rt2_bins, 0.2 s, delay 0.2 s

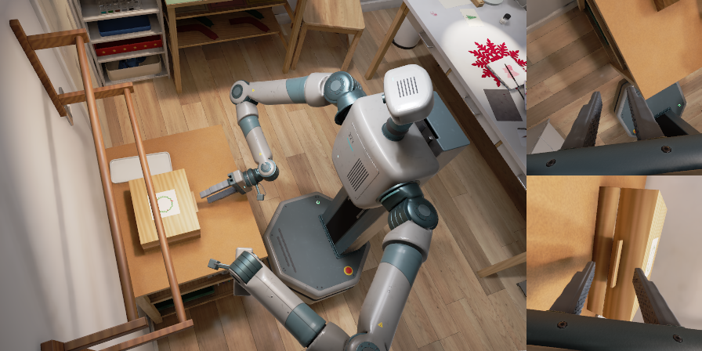R 569 -160 75, 91 -2 -41, 41 -1 91, 59. L 562 189 221, -6 -16 -98, -35 -92 17, 39. Base. Camera 739 435 1448, -26 -40 -88, -93 34 13

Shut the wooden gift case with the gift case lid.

0 120 129 136 128 150 128 108 128 128 128 128 128 128 177 128 128 128
